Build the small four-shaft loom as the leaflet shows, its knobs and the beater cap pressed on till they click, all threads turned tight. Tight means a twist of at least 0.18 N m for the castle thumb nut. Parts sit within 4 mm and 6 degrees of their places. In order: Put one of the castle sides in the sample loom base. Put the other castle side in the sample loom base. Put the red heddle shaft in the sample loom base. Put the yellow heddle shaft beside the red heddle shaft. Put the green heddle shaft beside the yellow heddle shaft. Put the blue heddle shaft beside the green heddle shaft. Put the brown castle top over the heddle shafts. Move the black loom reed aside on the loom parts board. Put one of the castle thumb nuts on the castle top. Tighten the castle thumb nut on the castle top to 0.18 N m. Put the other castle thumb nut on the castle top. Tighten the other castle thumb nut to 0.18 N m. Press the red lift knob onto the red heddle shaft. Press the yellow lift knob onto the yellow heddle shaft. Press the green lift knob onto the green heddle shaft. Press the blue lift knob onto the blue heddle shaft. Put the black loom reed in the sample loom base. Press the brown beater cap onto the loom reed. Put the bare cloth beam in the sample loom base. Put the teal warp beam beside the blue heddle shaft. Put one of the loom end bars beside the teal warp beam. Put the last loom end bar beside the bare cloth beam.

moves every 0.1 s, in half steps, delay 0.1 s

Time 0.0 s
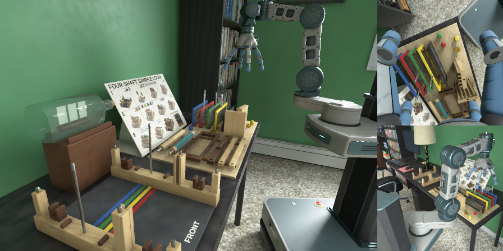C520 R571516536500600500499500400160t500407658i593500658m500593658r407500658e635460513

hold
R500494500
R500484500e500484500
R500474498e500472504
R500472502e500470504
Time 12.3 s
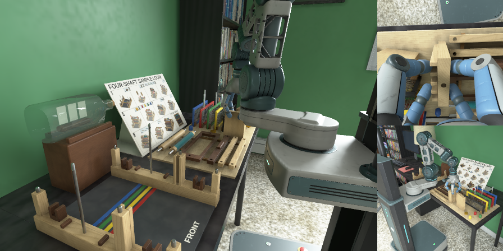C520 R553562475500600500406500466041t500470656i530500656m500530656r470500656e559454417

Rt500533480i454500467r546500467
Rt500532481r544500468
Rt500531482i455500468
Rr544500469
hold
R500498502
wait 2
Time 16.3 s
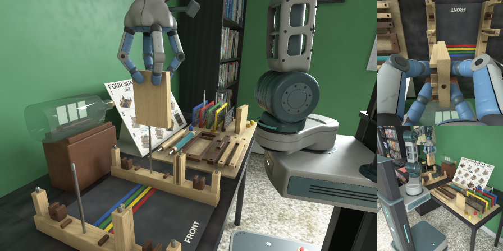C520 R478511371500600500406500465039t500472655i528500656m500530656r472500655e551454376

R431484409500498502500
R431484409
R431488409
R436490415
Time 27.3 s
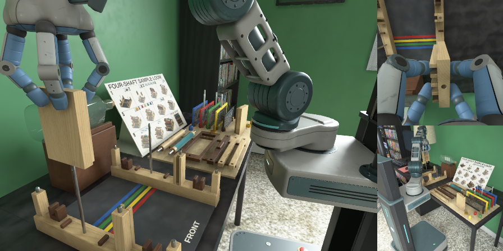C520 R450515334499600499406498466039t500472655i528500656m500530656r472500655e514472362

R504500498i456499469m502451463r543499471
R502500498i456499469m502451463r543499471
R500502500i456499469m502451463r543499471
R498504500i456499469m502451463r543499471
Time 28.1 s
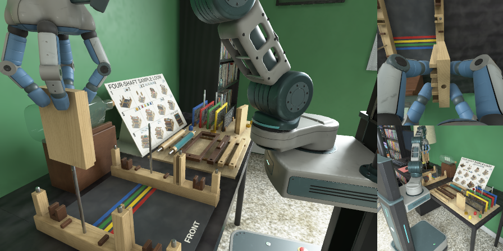C520 R450515334498600499406498466039t500472655i528500656m500530656r472500655e515471362

Ri456499469m502451463r543499471
R500500498i456499469m502451463r543499471
R496498498i456499469m502451463r543499471
Ri456499469m502451463r543499471
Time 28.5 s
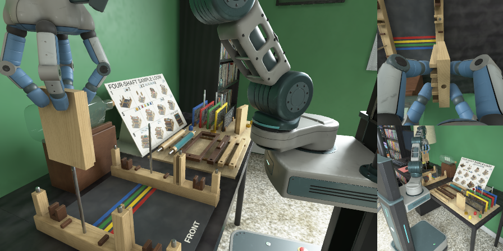C520 R450515333499600499406498466039t500472655i528500656m500530656r472500655e514472361

R498496500i456499469m502451463r543499471
R500498500i456499469m502451463r543499471
R500502500i456499469m502451463r543499471
R500506500i456499469m502451463r543499471
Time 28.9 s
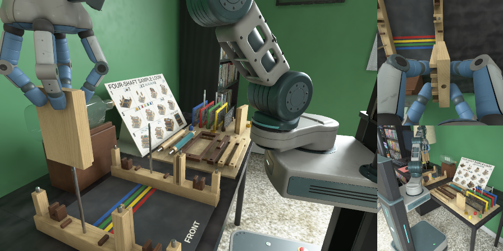C520 R450515333499600499406499466039t500472655i528500656m500530656r472500655e513473361

R500506500i456499469m502451463r543499471
R500508500i456499469m502451463r543499471
R500506500i456499469m502451463r543499471
R498504500i456499469m502451463r543499471
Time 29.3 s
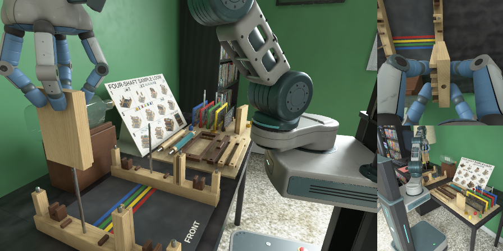C520 R450515333498600499406498466039t500472655i528500656m500530656r472500655e514472361

R494502501i456499469m502451463r543499471
Ri456499469m502451463r543499471
R498500502i456499469m502451462r543499471
R498500504i456499469m502451462r543499471
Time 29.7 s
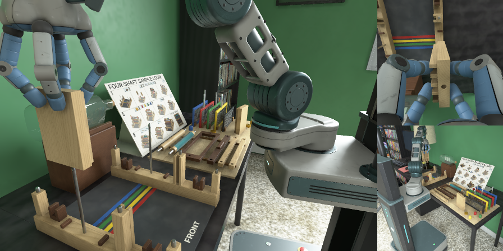C520 R449515333499600499406499466039t500472655i528500656m500530656r472500655e513474361

R496500504i456499469m502451462r543499471
R497498506i456499469m502451462r543499471
Ri456499469m502451462r543499471
R498502502i456499469m502451462r543499471
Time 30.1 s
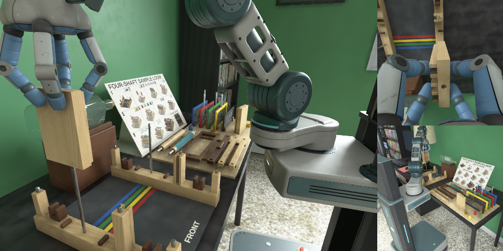C520 R449515334499600499406499466039t500471655i528500656m500530656r472500656e513474361

R500504500i456499469m502451462r543499471
R500506500i456499469m502451462r543499471
R502506498i456499469m502451462r543499471
R502504498i456499469m502451462r543499471
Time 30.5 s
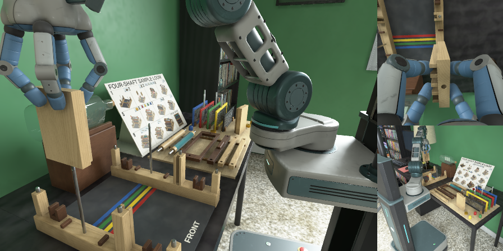C520 R449515334498600499406498466039t500472655i528500656m500530656r472500656e513473362

R504502500i456499469m502451462r543499471
Ri456499469m502451462r543499471
Ri456499469m502451462r543499471
R504500502i456499469m502451462r543499471
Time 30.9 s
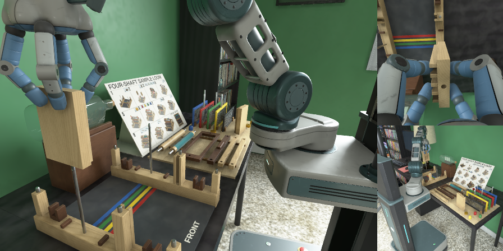C520 R449515334498600499406498466039t500471655i528500656m500530656r472500656e514472362

Ri456499469m502451462r543499471
Ri456499469m502451462r543499471
R504498500i456499469m502451462r543499471
R504500500i456499469m502451462r543499471
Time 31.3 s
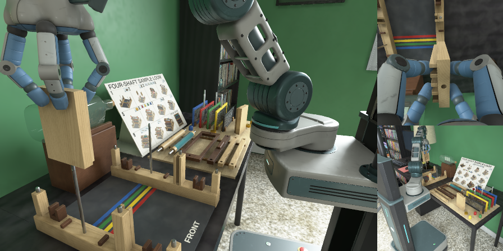C520 R450515334498600499406498466039t500471655i528500656m500530656r472500656e514472362

R502502500i456499469m502451462r543499471
R500506502i456499469m502451462r543499471
Ri456499469m502451462r543499471
R498508500i456499469m502451462r543499471
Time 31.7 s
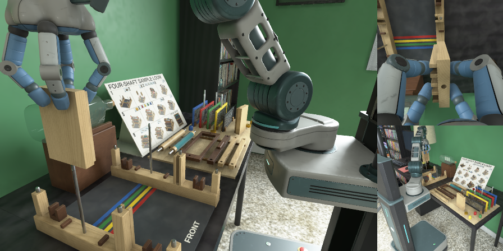C520 R450515334498600499406498466039t500471655i528500656m500530656r472500656e515471362

R498506498i456499469m502451462r543499471
R500504498i456499469m502451462r543499471
R502504498i456499469m502451462r543499471
R504502498i456499469m502451462r543499471
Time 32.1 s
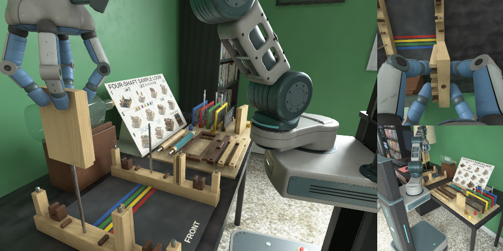C520 R450515335498600499406498466039t500471655i528500656m500530656r472500656e515471362

R504500498i456499469m502451462r543499471
Ri456499469m502451462r543499471
R502500498i456499469m502451462r543499471
R502498498i456499469m502451462r543499471
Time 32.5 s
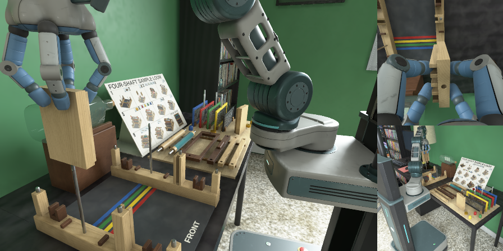C520 R451515334499600499406498466039t500471655i528500656m500530656r472500656e515471362

R502500498i456499469m502451462r543499471
R500502500i456499469m502451462r543499471
R500506500i456499469m502451462r543499471
Ri456499469m502451462r543499471
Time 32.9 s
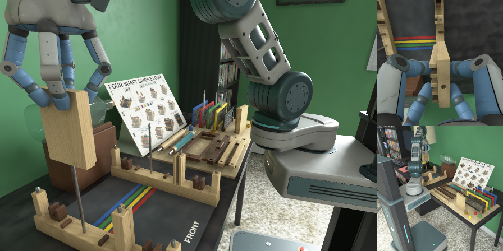C520 R451515334499600499406498466039t500471655i528500656m500530656r472500656e515471362

R498506502i456499469m502451462r543499471
R498504500i456499469m502451462r543499471
R498502498i456499469m502451462r543499471
R498502496i456499469m502451462r543498471
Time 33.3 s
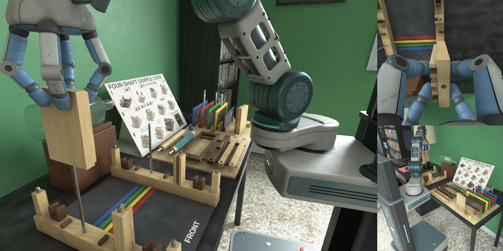C520 R451515334498600499406498466039t500471655i528500656m500530656r472500656e515471362

R498500498i456499469m502451462r543498471
R498498498i456499469m502451462r543498471
R500500498i456498469m502451462r543498471
R500498498i456498469m502451462r543498471
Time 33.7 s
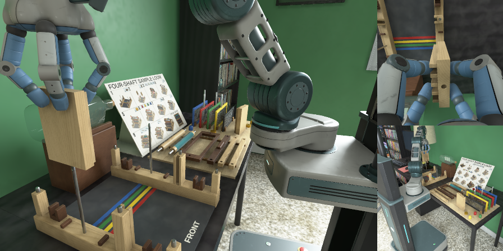C520 R450515333499600499406499466039t500471655i528500656m500530656r472500656e514472361

R498498498i456498469m502451462r543498471
R498500500i456498469m502451462r543498471
R500502502i456498469m502451462r543498471
R500506502i456498469m502451462r543498471
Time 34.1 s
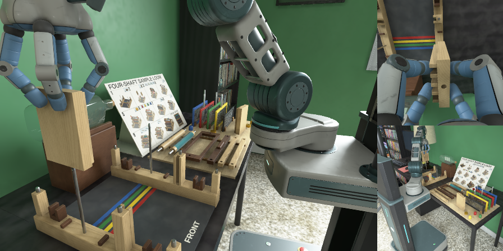C520 R450515333499600499406498466039t500471655i528500656m500530656r472500656e514473361

Ri456498469m502451462r543498471
R500506500i456498469m502451462r543498471
R500504498i456498469m502451462r543498471
R496502498i456498469m502451462r543498471
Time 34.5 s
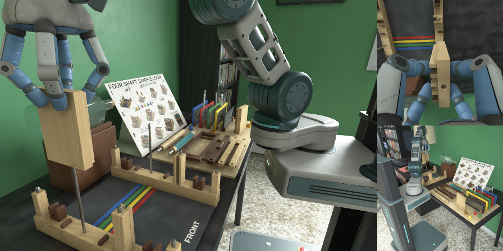C520 R450515333498600499406498466039t500471655i528500656m500530656r472500656e514472361

Ri456498469m502451462r543498471
R496500498i456498469m502451462r543498471
R496498498i456498469m502451462r543498471
R496500500i456498469m502451462r543498471
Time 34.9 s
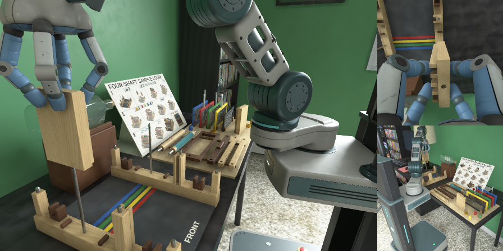C520 R450515333499600499406499466039t500471655i528500656m500530656r472500656e513473361

R498502502i456498469m502451462r543498471
R500504502i456498469m502451462r543498471
R502506502i456498469m502451462r543498471
Ri456498469m502451462r543498471
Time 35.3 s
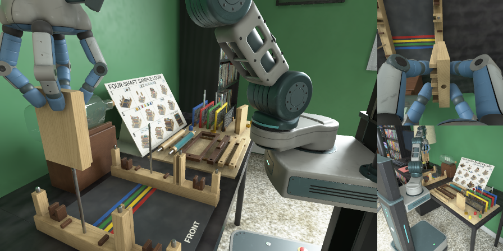C520 R449515333499600499406498466039t500471655i528500655m500530656r472500656e513473361

R500504498i456498469m502451462r543498471
R496502498i456498469m502451462r543498471
R496502500i456498469m502451462r543498471
R498500502i456498469m502451462r543498471
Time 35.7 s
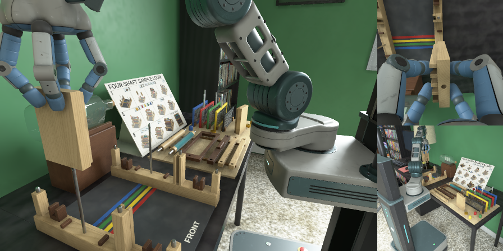C520 R449515333499600499406498466039t500471655i528500656m500530656r472500656e513473361

R498498504i456498469m502451462r543498471
R498500504i456498469m502451462r543498471
R498502502i456498469m502451462r543498471
R500504500i456498469m502451462r543498471
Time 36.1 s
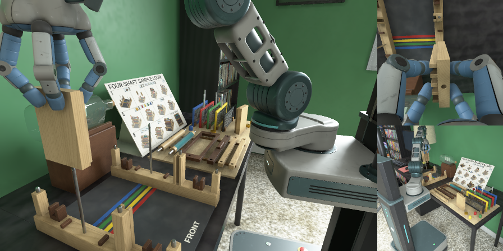C520 R449515334499600499406499466039t500471655i528500656m500530656r472500656e512474361

Ri456498469m502451462r543498471
R500506498i456498469m502451462r543498471
R500504498i456498469m502451462r543498471
R500502500i456498469m502451462r543498471
R498502502i456498469m502451462r543498471
R498500502i456498469m502451462r543498471
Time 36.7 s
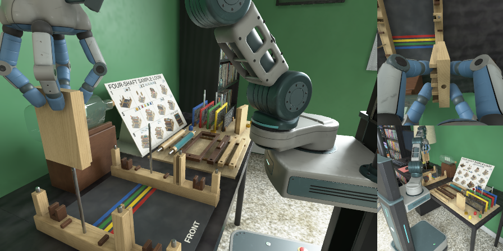C520 R449515333499600499406498466039t500471655i528500656m500530656r472500656e512474361

R500498504i456498469m502451462r543498471
R500500504i456498469m502451462r543498471
R500502502i456498469m502451462r543498471
R500504500i456498469m502451462r543498471
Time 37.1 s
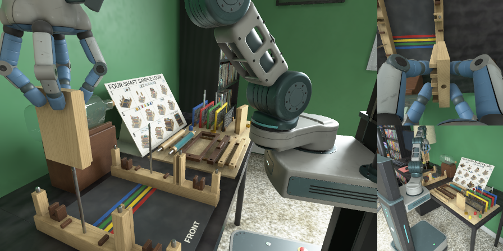C520 R449515334499600499406498466039t500471655i528500656m500530656r472500656e513473362

Ri456498469m502451461r543498471
R500506498i456498469m502451461r543498471
R500504500i456498469m502451462r543498471
R502502502i456498469m502451462r543498471
R500502502i456498469m502451461r543498471
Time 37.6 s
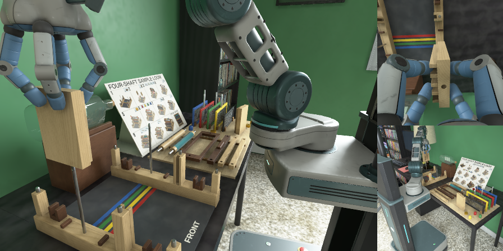C520 R449515334498600499406498466039t500471655i528500656m500530656r472500656e513473362

R500500502i456498469m502451461r543498471
R502500504i456498469m502451462r543498471
Ri456498469m502451462r543498471
R502504502i456498469m502451462r543498471
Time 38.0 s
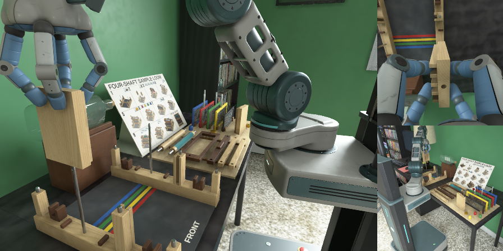C520 R449515334499600499406498466039t500471655i528500656m500530656r472500656e513473362

Ri456498469m502451461r543498471
Ri456498469m502451461r543498471
Ri456498469m502451461r543498471
R500502500i456498469m502451462r543498471
R502502502i456498469m502451462r543498471
Ri456498469m502451461r543498471
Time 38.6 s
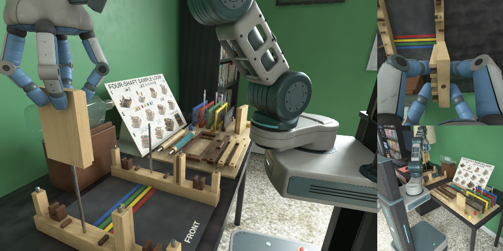C520 R449515335499600499406498466039t500471655i528500656m500530656r472500656e514472362

R504498500i456498469m502451461r543498471
R504500500i456498469m502451461r543498471
Ri456498469m502451461r543498471
R504498502i456498469m502451461r543498471
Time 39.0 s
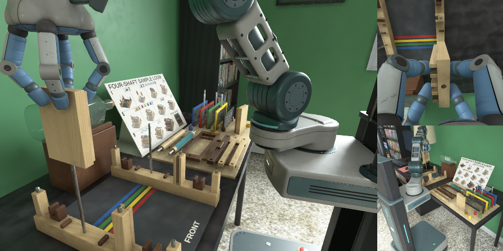C520 R450515335499600499406498466039t500471655i528500656m500530656r472500656e514472362

Ri456498469m502451461r543498471
R502502500i456498469m502451461r543498471
R500504500i456498469m502451461r543498471
R500506500i456498469m502451461r543498471
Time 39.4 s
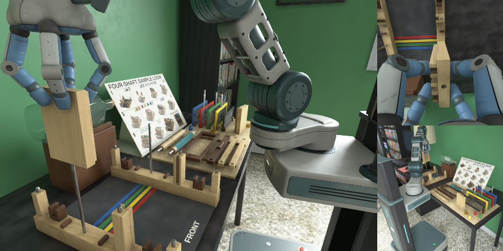C520 R450515335499600499406498466039t500471655i528500656m500530656r472500656e515471363

R498508498i456498469m502451461r543498471
R498506498i456498469m502451461r543498471
R500502496i456498469m502451461r543498471
Ri456498469m502451461r543498471
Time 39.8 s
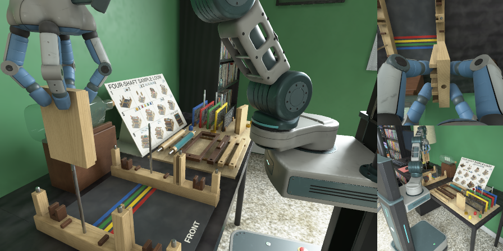C520 R450515335499600499406498466039t500471655i528500655m500530656r472500656e515471363

R502502498i456498469m502451461r543498471
R502500496i456498469m502451461r543498471
R502500496i456498469m502451461r543498471
R502500498i456498469m502451461r543498471
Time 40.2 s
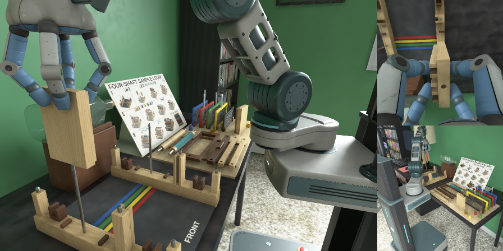C520 R451515334499600499406498466039t500471655i528500656m500530656r472500656e515471362

R504498498i456498469m502451461r543498471
R502500498i456498469m502451461r543498471
R500502500i456498469m502451461r543498471
Ri456498469m502451461r543498471
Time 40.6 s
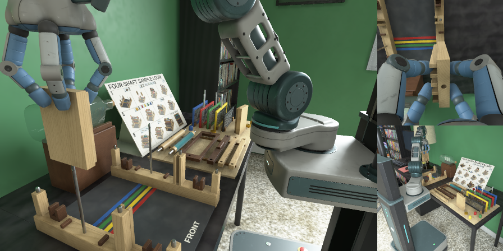C520 R451515334499600499406498466039t500471655i528500656m500530656r472500656e515471362

Ri456498469m502451461r543498471
Ri456498469m502451461r543498471
Ri456498469m502451461r543498471
Ri456498469m502451461r543498471
R498506500i456498469m502451461r543498471
R498510498i456498469m502451461r543498471
R500500500i456498469m502451461r543498471
Ri456498469m502451461r543498471
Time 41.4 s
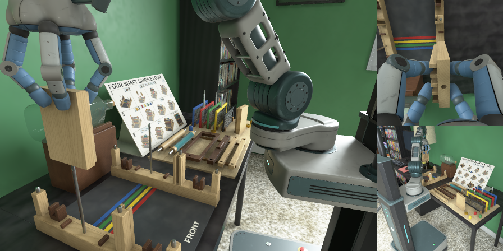C520 R451515334498600499406498466039t500471655i528500655m500530656r472500656e515471362

Ri456498469m502451461r543498471
Ri456498469m502451461r543498471
Ri456498469m502451461r543497471
Ri456498469m502451461r543497471
Ri456498469m502451461r543497471
R500498500i456498469m502451461r543497471
R500496500i456498469m502451461r543497471
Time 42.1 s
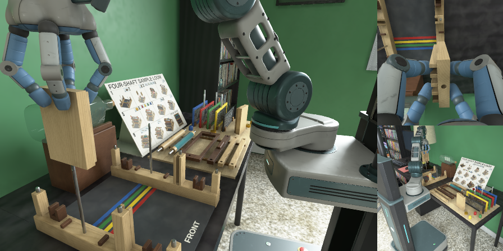C520 R451515334499600499406498466039t500471655i528500656m500530656r472500656e515471362

R502496498i456497469m502451461r543497471
R503496494500500498500i456497469m502451461r543497471
R503496494i456497469m502451461r543497471
R502498496i456497469m502451461r543497471
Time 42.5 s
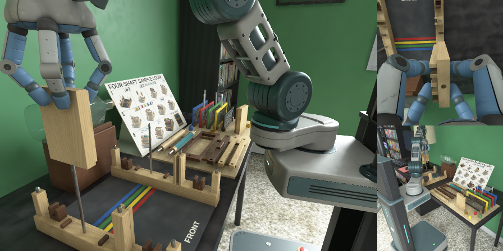C520 R451515333500600499406499466039t500471655i528500656m500530656r472500656e515472362

R502502500i456497469m502451461r543497471
R500506500i456497469m502451461r543497471
R500510500i456497469m502451461r543497471
R500510500i456497469m502451461r543497471
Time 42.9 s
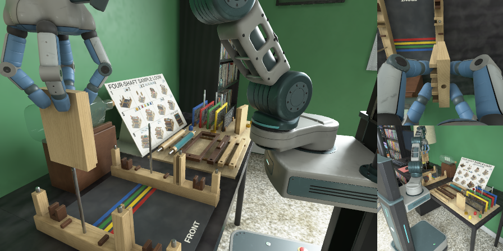C520 R451516333500600499406499466039t500471655i528500656m500530656r472500656e515472361

R500510502i456497469m502451461r543497471
R500510502i456497469m502451461r543497471
R500510500i456497469m502451461r543497471
R502510500i456497469m502451461r543497471
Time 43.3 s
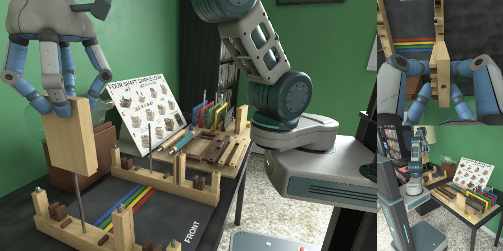C520 R451518333500600499406499466039t500471655i528500656m500530656r472500656e515471362

R502510500i456497469m502451461r543497471
Ri456497469m502451461r543497471
Ri456497469m502451461r543497471
Ri456497469m502451461r543497471
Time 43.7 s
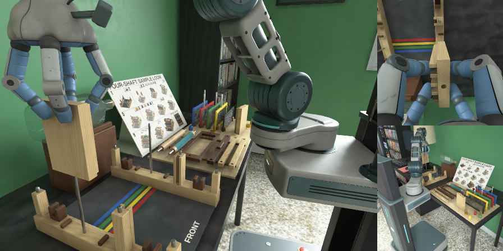C520 R451520333500600499406499466039t500471655i528500656m500530656r472500656e516470362

Ri456497469m502452461r543497471
Ri456497469m502452461r543497471
R500508500i456497469m502452461r543497471
R500522500i456497469m502452461r543497471
R498538498i456497469m502452461r543497471e508510465
R500550500i456497469m502452461r543497471e508530435
